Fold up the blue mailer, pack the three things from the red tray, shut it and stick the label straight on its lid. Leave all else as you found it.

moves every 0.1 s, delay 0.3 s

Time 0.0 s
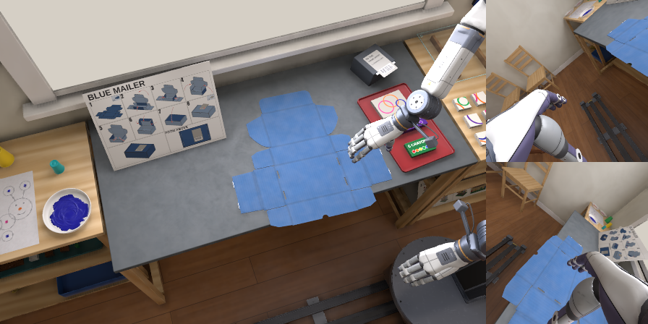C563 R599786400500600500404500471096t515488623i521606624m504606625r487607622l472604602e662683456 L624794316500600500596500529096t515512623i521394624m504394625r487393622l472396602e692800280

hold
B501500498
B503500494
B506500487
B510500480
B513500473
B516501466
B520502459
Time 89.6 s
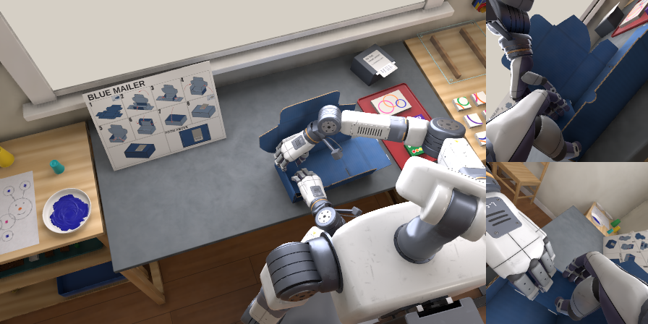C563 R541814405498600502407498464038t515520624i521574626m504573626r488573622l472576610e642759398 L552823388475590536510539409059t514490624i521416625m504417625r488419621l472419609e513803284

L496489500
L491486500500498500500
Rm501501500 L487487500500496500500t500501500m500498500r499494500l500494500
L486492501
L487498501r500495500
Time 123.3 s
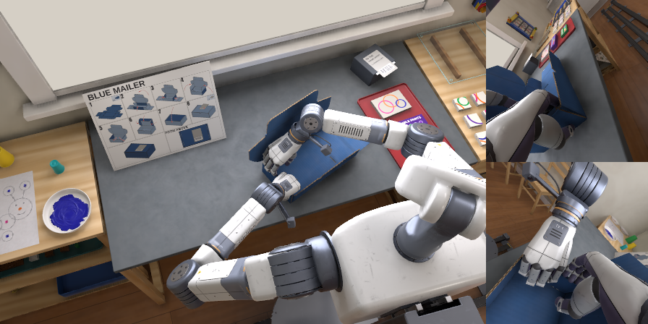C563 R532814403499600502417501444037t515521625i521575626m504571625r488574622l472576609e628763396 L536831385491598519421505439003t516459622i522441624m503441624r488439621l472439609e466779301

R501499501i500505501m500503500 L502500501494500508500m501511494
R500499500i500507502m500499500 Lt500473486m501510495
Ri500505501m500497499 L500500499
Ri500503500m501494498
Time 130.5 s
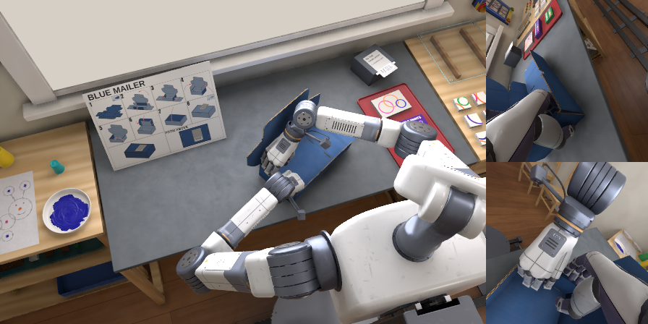C563 R531812401500600502429501430045t515521625i521584627m504577627r488574622l472576609e623761396 L536831385475597507422484439003t517460622i522441624m504443623r488443619l473440608e471783310

hold
hold
R502498502500503500500 L499500501500503500500i499511496
R504496504500506500500 L497500501500506500500
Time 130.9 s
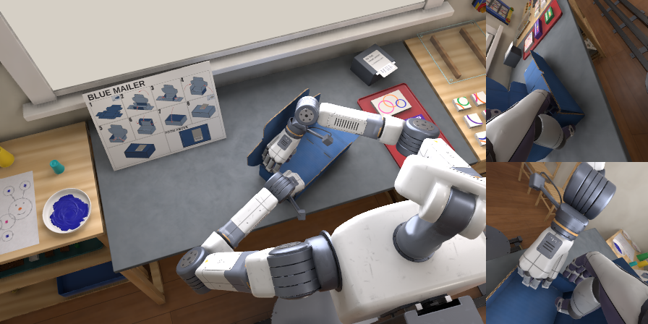C563 R532809402500600503429502430038t515521625i521574626m504573626r488574622l472576609e624759397 L536831385475596507422484439003t517460622i522441624m504443623r488443619l473440608e471783310

R506494507500511500500 L495500502500510500500
R507492508500513500500 L495501503500512501500i499512495
R508491508500515500500 L494501503500514501500
R509491507500515500500e519496503 L493501503500515500500i499510496
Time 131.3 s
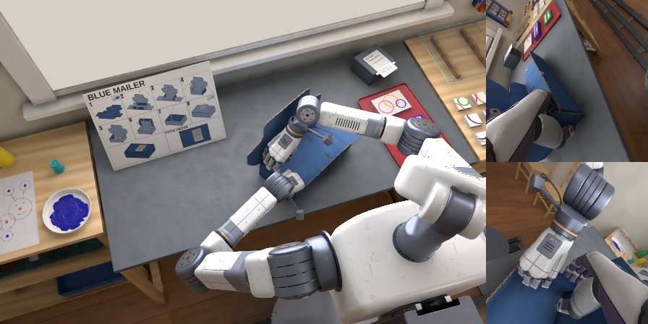C563 R532808403500600503426502432037t515521625i521573626m504573626r488574622l472576609e626759397 L536831385475597508420484442003t517460622i522440624m504443623r488443619l473440608e470782311

R507495505500515500500e517497502 L493500503500515500500
R505498503500514500500e515499501 L493500503500514500500
R503500501500514500500 L494500503500514500500
R503500501500514500500 L494500503500514500500
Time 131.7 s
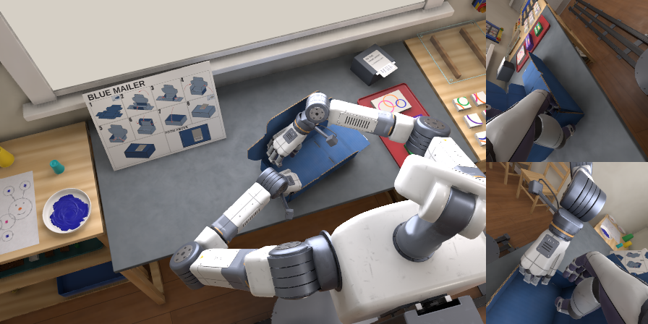C563 R536804406501600503414502448037t515521625i521573626m504573626r488574622l472576609e632758398 L534831386476596512411484458003t517459622i521440624m504443623r488443619l473440608e467778313

R502500500500512500500 L494500503500512500500
R502501500500509500500 L495500502500509500500
R501500500500505501500 L497500501500506501500
hold
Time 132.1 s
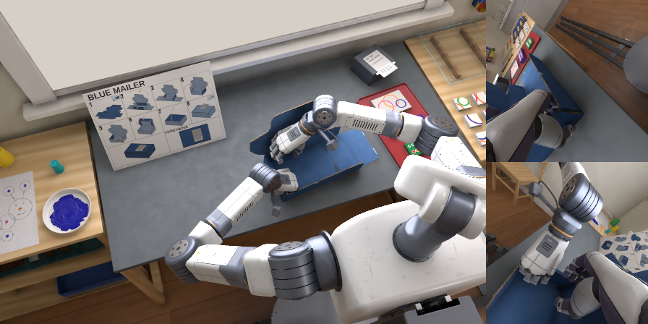C563 R537804407501600503406502466037t515521625i521573626m504573626r488574622l472576609e638758398 L531831388480596517404484476003t517459622i521439624m504442623r488443619l473440608e464774316

R500500500
hold
hold
Lt500486494i500506498m500505498
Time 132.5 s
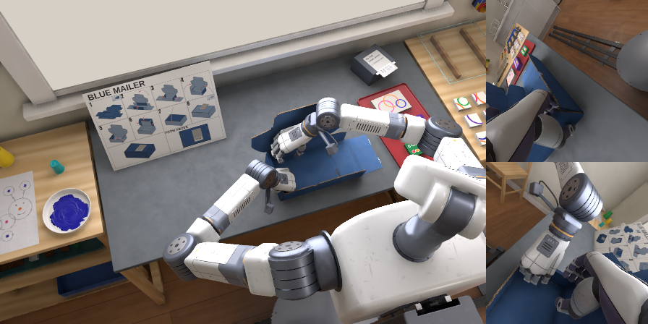C563 R538804407501600502403501475037t515521625i521573626m504573626r488574622l472576609e640759398 L530831388481596518403483485003t517459622i521439624m504442623r488443619l473440608e463773317

L500501500500500500500t500501500i500501500m500501500
Lt500502500i500498500m500498500r500498500l500498500
L500500500t500504500i500496500m500496500r500495500l500495500
Lt499508500i500493500m500493500r500494501l500492500
Lt498511501i500491501m500493501r500494502l500493501
Lr499495502
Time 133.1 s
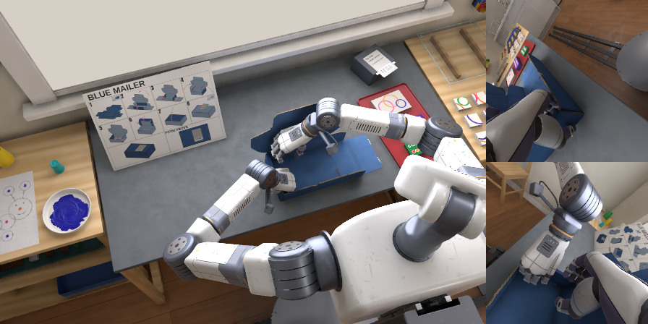C563 R538804407501600502403501475037t515521625i521573626m504573626r488574622l472576609e640759398 L530831388481597518402483485007t518461623i521438624m503442624r488442619l473440608e463773317

Lt498505501l500498500
Lt499502501r499498501l500499500
Lt499501501m501500501
Lr500499500
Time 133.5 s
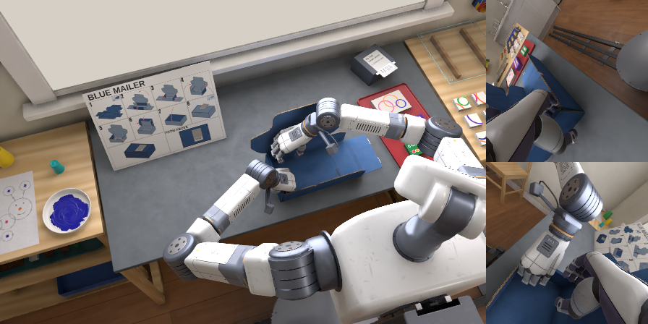C563 R538804407501600502403501475037t515521625i521573626m504573626r488574622l472576609e640759398 L530831388481596518403483485024t516471623i521429625m503434624r488435621l473432609e463773317

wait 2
R515499503499503501500t500498500i500502500m500502500r500502500l501501500 L500487499t500508500i500492501m500492500r500492500l500492500
R530497507499507504500 L500471500t500519500i500480501m500480500r500483501l500481500
R545495511499510506500 L501457501t500530500i500470500m500473500r500475501l499473497
R553495513499511507500l500501500 L505454503499499499500t500532499m500468500r500473501l499476494
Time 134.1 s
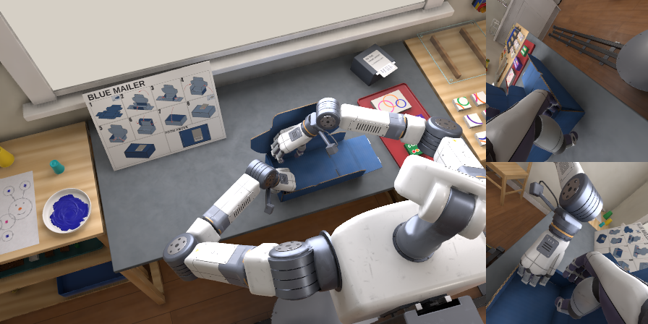C563 R538804407501600502403501475037t515521625i521573626m504573626r488574622l472576609e640759398 L530831388481596518403483485028t515473624i521428625m504433625r487433621l473431609e463773317

R557495514498511508500 L516464511496495495500r500479499l500485494
R556495515498511508500e560494477 L529480522492491491500i500495498r500487499l500491495
R555497516498511507500e555490476 L537494529490489488500r500492499
R554499518498510506500 L538503530490489488500i500498499
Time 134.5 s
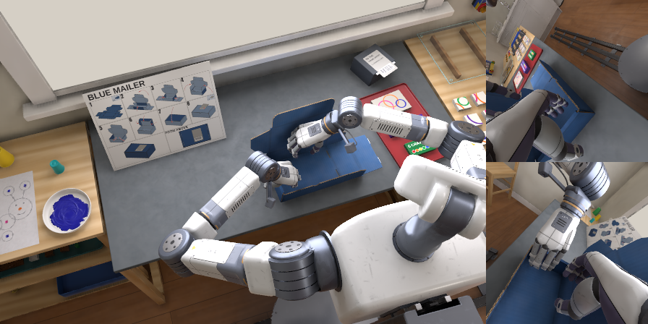C563 R553802410494600502401494486041t514519625i521575626m504575626r488576622l473577609e658760394 L530816389481597518402484485084t515501625i521399626m504406626r487408623l472404607e461769319

R553503518499508505500 L530520523493491490500
R552506520500506504500 L519535515496494494500
R552508522500505503500 L509548506498497497500
R551509523500505502500 L503550501
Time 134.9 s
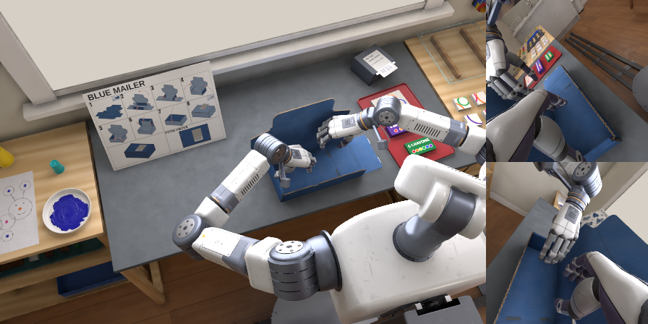C563 R575801417484599501401484502041t514519625i521575626m504575626r488576622l473578609e681757384 L544812398494600504404495473096t515512623i521398625m504394626r487393622l473398604e470773331

R551509523500505502500 L500541500
R549509522500505502500 L499528500
R542507518500504502500 L500515500
R531507515500504501500
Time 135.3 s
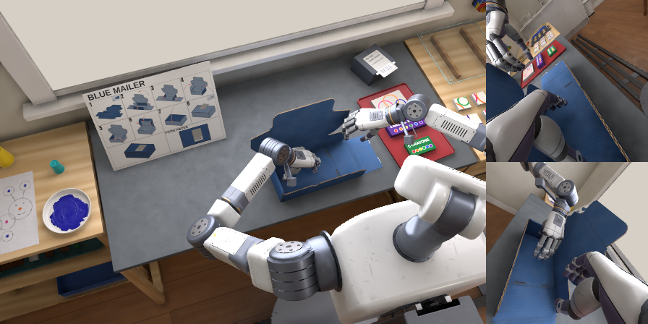C563 R596803426479598502403479510041t514519625i521575626m504575626r488576622l473578609e694754375 L550829402500600499405500468096t515512623i521398626m504394626r487393622l473399604e478780331

R513514518500504501500e498502501
R497521524500506500500 Lm499498501
R485529529500508500500
R482532532500509499500 Lm498497501
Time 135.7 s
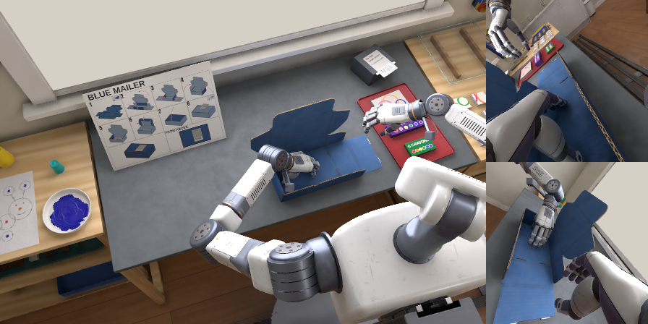C563 R613806433476597504404476516041t514519625i521575626m504575626r488576622l473578609e699752369 L550834402502600502405503467096t515512623i521398626m505395625r487393622l473399604e479782330

R478533528500509500500
R475530521500509500500
R472522504500507500500 Lm498496501
R472512491501505499500
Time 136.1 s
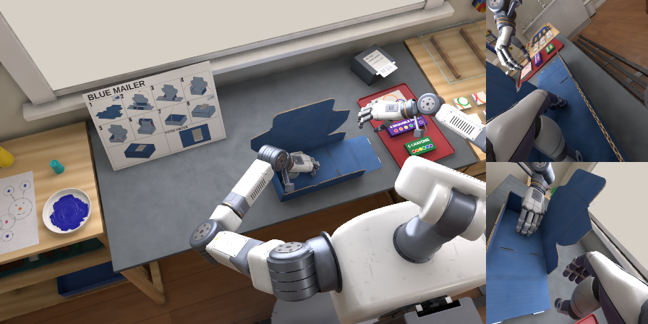C563 R610816443476597506406476525041t514519625i521575626m504575626r488576622l473578609e692758374 L550834402502600502405503468096t515513623i521398626m505395625r487393622l473398604e479782330

R476506485
R483503487500501500500 Lt500499500m498495501
R492502489e504497500 L499509499m498495501
R499502490
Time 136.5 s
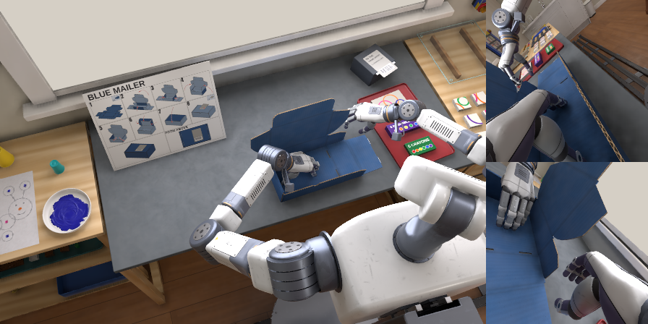C563 R599825446477597509409476534041t514519625i521575626m504575626r488576622l473578609e684764377 L550834402502600502405503468096t515512623i521398626m505395625r487393622l473398604e479782330

R504501490500502500500 Lt501499500
R505501487500503500500 Lt501498500
R505501482500504501500 Lt501496501m497495501
R503502476500506502500
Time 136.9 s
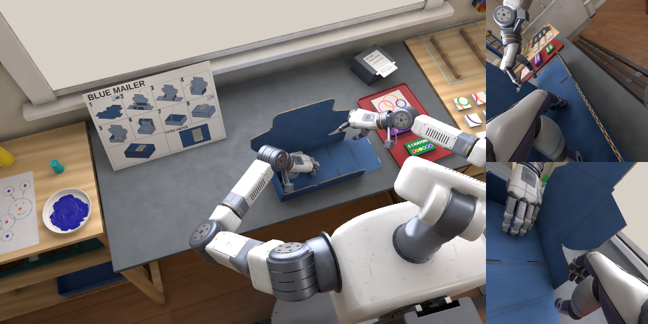C563 R595826441478597509409476535041t514519625i521575626m504575626r488576622l473578609e685763377 L550834402503600502405503468096t515512623i521398626m504395625r487393622l473398604e479782330

R499502473501507503500 Lm497494500
R494503473502507504500i500499500
R488502475502507505500
R485502477502507505500i501498500
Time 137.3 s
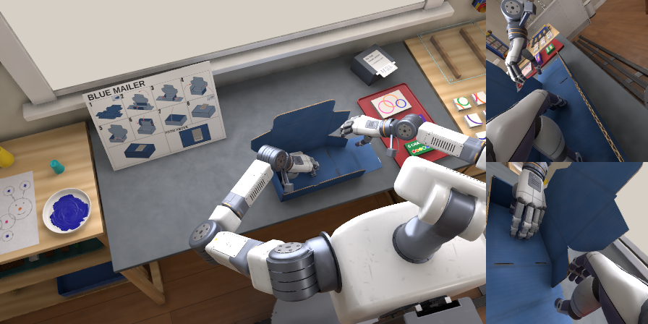C563 R596826433477597511412475540042t514519625i521576626m504575626r488576622l473578609e691761372 L549834402503600502405503468096t515511623i521398626m504394626r487393622l473398603e479782329

R481502481502507504500
R477502485503507504500 Lm499497500
R476502490503507503500 Lm499498500
R476502494502506502500i500501500
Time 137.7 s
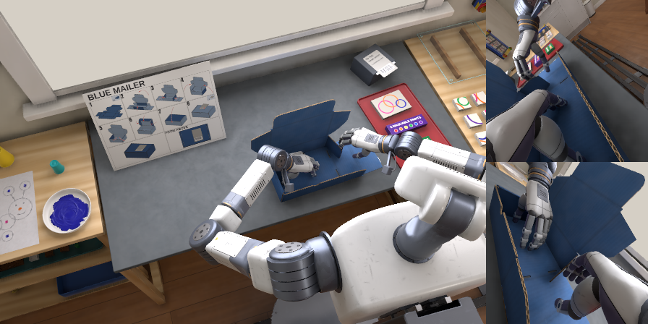C563 R592826423473595516418468548041t514519625i521575626m504575626r488576622l473578609e693767363 L550834402502600502405503468096t515511623i521398626m503392625r487393622l473398603e479782330

R477501499501504501500 Lm499499500
R478501503500503501500 Li500495498
R482501505499502499500i500502500 Lm500500501
R485501505499502498500 Li500494498m500501501
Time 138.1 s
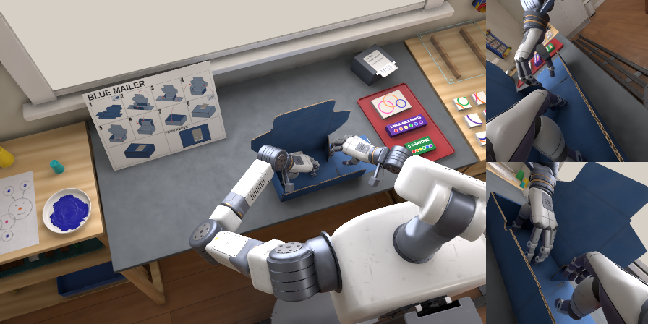C563 R583826418470593522425463555040t514519625i521573625m504575626r488576622l473578609e686781353 L549834402502600502405502468096t515511623i521398625m503391625r487393622l472398603e479782330

R489500505499501498500 Li500493498
R494500503 Lt501498500m500502502
R504499500499498500500m501502500 Li500499500
R511498497500497501500 Li500501500m500503502
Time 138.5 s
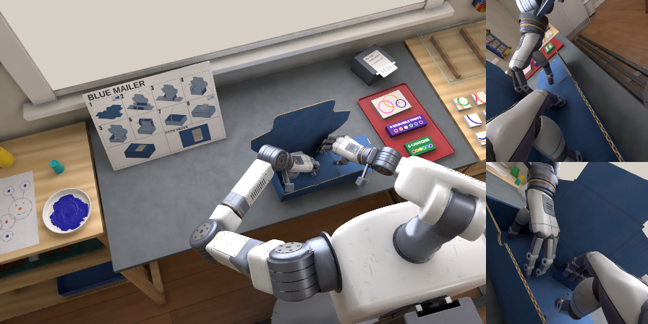C563 R576826419472593523427464557041t514519625i521575625m504574626r488576622l473578609e678787353 L549834402502600501405502468096t515510623i521397625m503391624r487393622l472397603e479782330

R511498498501497501500
Lt501497501
Lm500503502
Lm500504502
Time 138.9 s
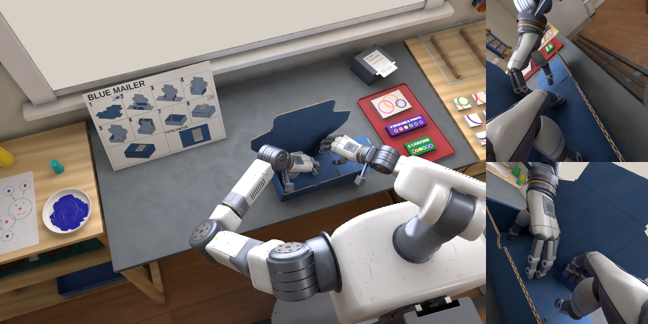C563 R576826418472593522425465556041t514519625i521576625m504575625r488576622l473578609e679785354 L549834402502600502405502468096t516511623i521394624m504391625r487393622l472397603e479782330

R500501501
Rm500501500
Rm499501499 Lt500497500
R500502502 Lm500504501
